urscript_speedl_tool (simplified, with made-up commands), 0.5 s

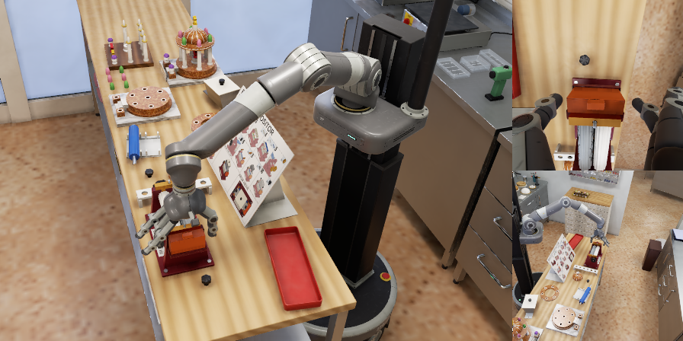R -135 1183 1130, 0 100 0, -94 0 -33, 125, tips 0 -75 176, 30 119 162, 0 73 178, -30 124 157. Base. Camera 1333, 3 64 77, 100 -5 0

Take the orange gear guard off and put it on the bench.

speedl(in_tool([0.001, 0.000, 0.001, 0.00, 0.00, 0.00]), a=5)
rq_move(96)
set_thumb([0.000, 0.027, 0.000])
set_index([0.000, 0.000, 0.000])
set_middle([0.000, -0.038, 0.001])
set_ring([0.000, 0.000, 0.000])
set_base([0.000, 0.000, 0.000])
